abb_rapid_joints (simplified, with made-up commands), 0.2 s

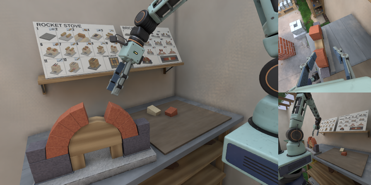R joints 5 16 32 109 27 42 -74, 455 310 1087, 9 52 -85, 99 -17 0, 71. Torso joints 367. Base. Camera -68 524 1222, 81 -51 -27, -54 -84 -5
MoveAbsJ [5.0,15.6,31.8,108.9,27.2,42.0,-73.8], v10, fine, tool0;
g_MoveTo 71.3;
Set_torso [366.6];
Set_base [0.0,0.0,0.0];

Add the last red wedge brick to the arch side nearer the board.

MoveAbsJ [12.2,16.8,30.5,110.4,31.4,44.7,-86.5], v300, fine, tool0;
Set_base [0.1,0.1,0.0];
